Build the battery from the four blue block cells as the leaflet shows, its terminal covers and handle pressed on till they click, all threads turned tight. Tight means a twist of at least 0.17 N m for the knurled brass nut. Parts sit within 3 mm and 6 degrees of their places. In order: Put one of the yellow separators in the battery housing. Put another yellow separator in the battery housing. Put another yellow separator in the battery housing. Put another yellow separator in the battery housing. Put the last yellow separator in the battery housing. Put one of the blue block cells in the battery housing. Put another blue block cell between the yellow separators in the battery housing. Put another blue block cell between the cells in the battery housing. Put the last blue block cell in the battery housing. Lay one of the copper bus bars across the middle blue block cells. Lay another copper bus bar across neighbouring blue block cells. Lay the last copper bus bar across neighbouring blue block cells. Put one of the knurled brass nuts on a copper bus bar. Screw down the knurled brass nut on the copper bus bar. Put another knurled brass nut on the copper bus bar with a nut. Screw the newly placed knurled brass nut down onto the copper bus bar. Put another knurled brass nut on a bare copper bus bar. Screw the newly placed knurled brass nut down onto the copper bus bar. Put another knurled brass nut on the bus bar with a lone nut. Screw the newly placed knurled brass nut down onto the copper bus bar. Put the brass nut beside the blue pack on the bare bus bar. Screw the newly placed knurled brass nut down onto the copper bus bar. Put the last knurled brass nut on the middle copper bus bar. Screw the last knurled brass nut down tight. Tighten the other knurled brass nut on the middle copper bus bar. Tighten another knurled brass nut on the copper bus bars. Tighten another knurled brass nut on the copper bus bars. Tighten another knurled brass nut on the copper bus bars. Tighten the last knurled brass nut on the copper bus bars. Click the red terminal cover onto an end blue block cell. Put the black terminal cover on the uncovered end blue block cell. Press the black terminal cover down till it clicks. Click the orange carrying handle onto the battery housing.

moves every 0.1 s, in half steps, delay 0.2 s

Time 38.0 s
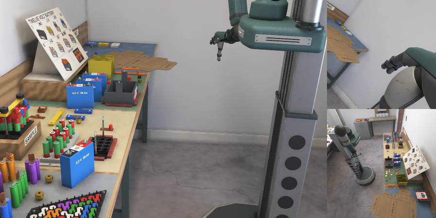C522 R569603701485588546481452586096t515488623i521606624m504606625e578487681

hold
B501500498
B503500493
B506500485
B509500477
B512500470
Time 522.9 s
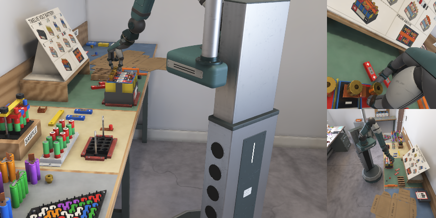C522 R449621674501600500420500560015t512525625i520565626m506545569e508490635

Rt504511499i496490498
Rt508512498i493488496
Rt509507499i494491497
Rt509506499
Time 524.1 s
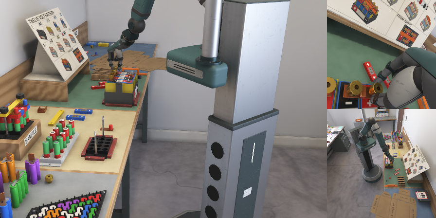C522 R449621674500600500420500560007t511530624i519560626m506545569e508490635

Rt502496499i498504499
Rt501495499i499505499
Rt497496500i502503500
Rt491499500i508501500
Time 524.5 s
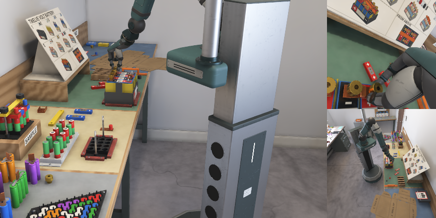C522 R449621674500600500420500560010t517528624i515562626m506545569e508490635

Rt486504500i513496500
Rt486507500i513494500
Rt493508500i507493500
Rt502510499i499491498
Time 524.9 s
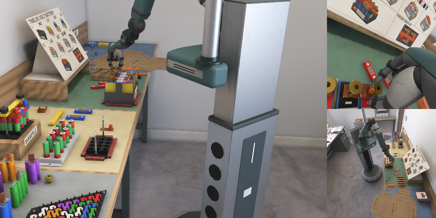C522 R449621674501600500420500560014t509526624i523564626m506545569e508490635

Rt508512499i494488497
Rt509511498i494489496
Rt509506499i495492497
Rt509506499i494492497
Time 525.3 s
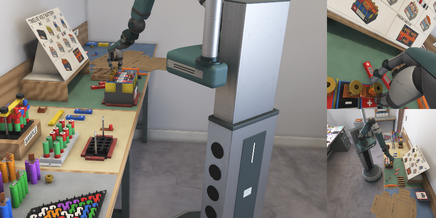C522 R449621674501600500420500560001t504535624i529556625m506545569e508490635

Rt510506499
Rt511507498i494492496
Rt511508497i494492496
Rt511509497i494491496
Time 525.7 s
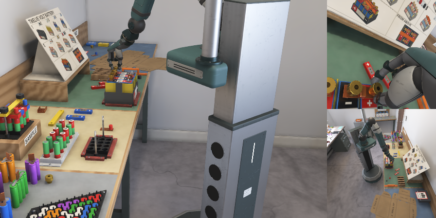C522 R449621674500600500420500560002t505534624i526557626m506545569e508490635

Rt511511496
Ri498489496
hold
Rt503498500i498503500
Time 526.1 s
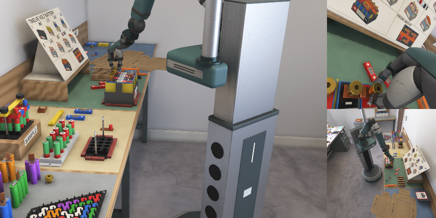C522 R449621674501600500420500560008t513530624i518560626m506545569e508490635

Rt502495500i498505500
Rt500495500i500504500
Rt494497500i506502500
Rt487502500i511498500
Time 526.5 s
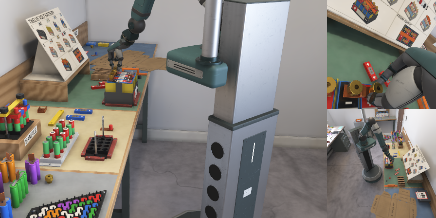C522 R449621674501600500420500560011t517528624i515563626m506545569e508490635

Rt485506500i513495500
Rt490507500i509493500
Rt498509500i502492499
Rt506511499i496489498
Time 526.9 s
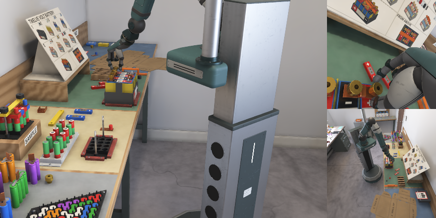C522 R449621674501600500420500560013t508526624i524564626m506545569e508490635

Rt509512498i494488496
Rt510507499i495491497
Ri495492497
Rt509506499i494492497
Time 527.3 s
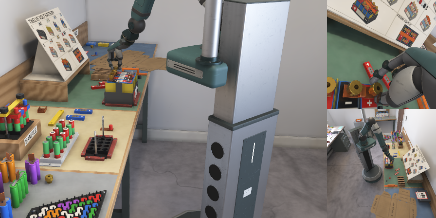C522 R449621674501600500420500560000t504535624i528555625m506545569e508490635

Rt510507498i494492496
Rt511507497i494492496
Rt512509497i494491496
Rt512510497i495490496
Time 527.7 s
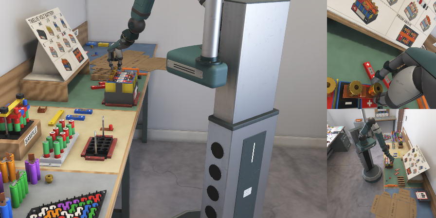C522 R449621674500600500420500560003t506533624i525557626m506545569e508490635

hold
Rt508512496i499489496
Rt504499499i498501500
Rt502496500i498504500
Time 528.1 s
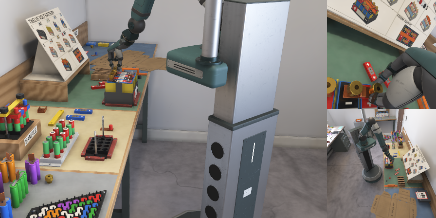C522 R449621674500600500420500560008t514530625i517560626m506545569e508490635

Rt501495500i499505500
Rt496497500i503503500
Rt490500500i509500500
Rt485504500i513496500
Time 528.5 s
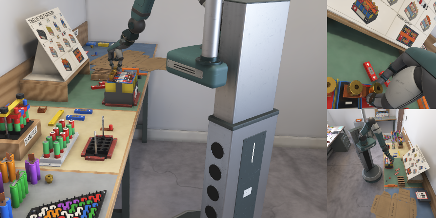C522 R449621674501600500420500560013t517526624i515564626m506545569e508490635

Rt487506500i512494500
Rt494508499i505493499
Rt503510499i498490498
Rt509512499i494488497
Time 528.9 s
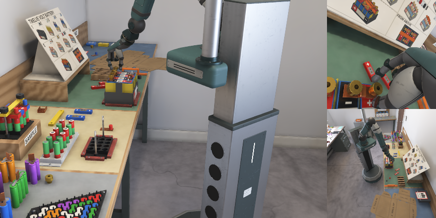C522 R449621674501600500420500560010t503528624i528562626m506545569e508490635

Rt510508500
Rt509506499i495492497
Rt509506499
Rt510506498i494492496
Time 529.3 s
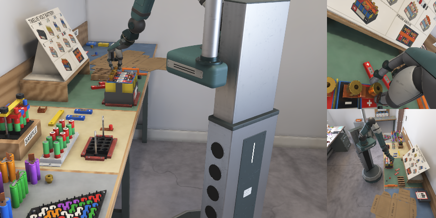C522 R449621674500600500420500560000t505535624i528556626m506545569e508490635

Rt511507498i494492496
Rt512508497i494492496
Rt511509497i494491496
Rt510511496
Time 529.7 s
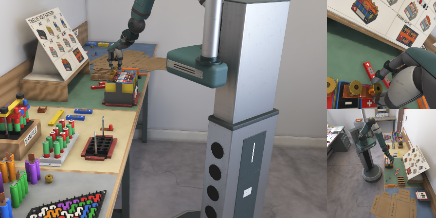C522 R449621674501600500420500560004t507532624i524558626m506545569e508490635

Rt509512496
Rt505499500i498501500
Rt503497500i498503500
Rt502495500i499505500
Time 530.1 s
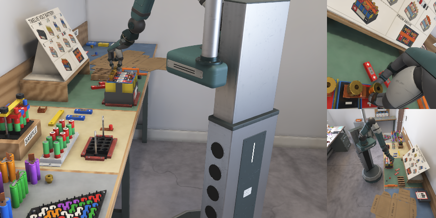C522 R449621674501600500420500560008t515530624i517560625m506545569e508490635

Rt498496500i501503500
Rt492498500i507501500
Rt487503500i512497500
Rt486506500i513494500
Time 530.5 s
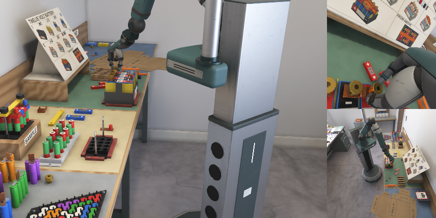C522 R449621674501600500420500560014t517526624i516565626m506545569e508490635

Rt491508500i508493500
Rt499509500i500491499
Rt507511499i495489497
Rt509511498i493488496
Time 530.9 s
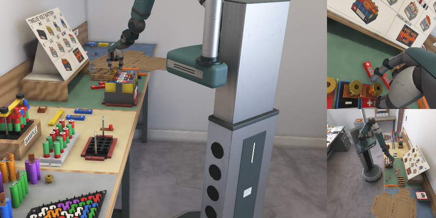C522 R449621674501600500420500560007t502530624i530560626m506545569e508490635

Rt509507499i494492497
Rt509506499
Rt510506499i495492497
Rt511507497i495492496
